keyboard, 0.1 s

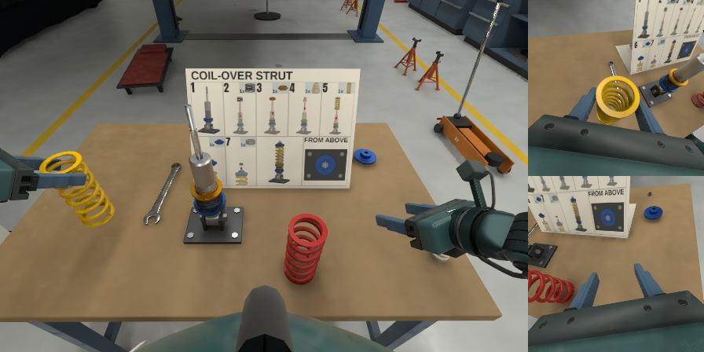R 255 398 295, -30 66 69, 92 1 39, 63. L -355 320 330, 39 65 65, 86 0 -51, 64. Base. Head 0 45. Camera 521, 0 71 71, 100 0 0

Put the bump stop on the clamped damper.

R> d6 f3 s2 e1 L> x10
